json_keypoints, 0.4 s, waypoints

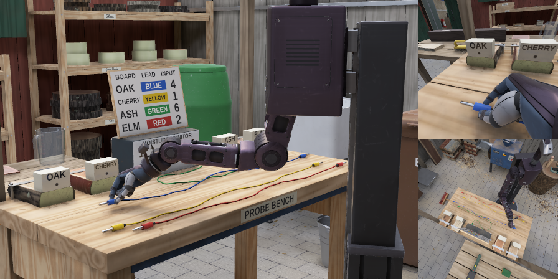R 545 -149 29, 33 58 -74, 83 -56 -7, 2, tips 12 30 104, 14 51 105, 6 37 57, -8 34 51, -18 33 47. Base. Camera -19 1269 478, 21 -96 -19, -98 -21 0
{"arm": {"points": [504.8, -219.5, 118.1, 535.6, -143.3, 29.9, 553.5, -155.5, 28.3], "thumb": [12.4, 29.6, 104.1], "index": [13.6, 50.9, 105.3], "middle": [5.5, 37.1, 56.7], "ring": [-8.5, 33.9, 51.0], "little": [-17.6, 33.0, 46.5]}, "base": [0.0, 0.0, 0.000]}

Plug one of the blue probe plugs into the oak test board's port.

{"arm": {"points": [504.7, -219.5, 126.7, 555.4, -132.4, 60.8, 567.9, -147.0, 54.2], "thumb": [13.9, 40.8, 100.3], "index": [15.3, 39.4, 101.5], "middle": [5.5, 37.1, 55.1], "ring": [-8.4, 33.9, 48.7], "little": [-17.6, 33.5, 44.7]}, "base": [0.2, -0.1, 0.000]}
